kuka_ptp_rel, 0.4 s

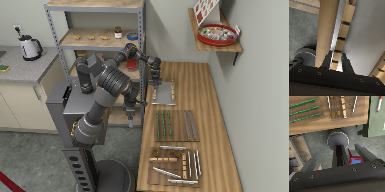R joints 154 2 -115 134 -29 32 -134, 289 -40 332, 0 0 -100, 0 -100 0, 110. L joints 95 65 -123 82 -62 6 13, 463 580 36, 0 0 -100, 100 -8 0, 30. Torso joints 742. Base. Camera 370 -909 1268, 0 75 -66, 100 0 -1

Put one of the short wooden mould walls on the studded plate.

L: PTP_REL {A1 6.74, A2 1.93, A3 2.15, A4 4.64, A5 -8.21, A6 -0.24, A7 1.07}
